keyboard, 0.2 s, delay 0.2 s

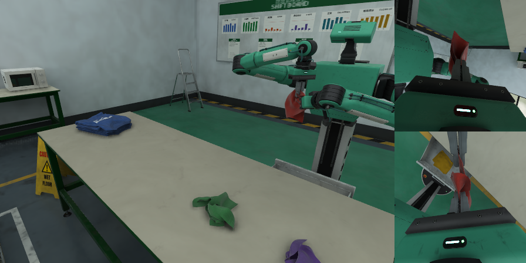R 489 237 1075, 1 100 1, -99 1 -14, 3. L 489 279 1001, -1 45 89, -100 1 -2, 2. Base. Camera 1459, 0 37 93, 100 0 0

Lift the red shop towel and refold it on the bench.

R> a1 r10 e2 x3 L> d5 r16 s2 k2 q2 z2
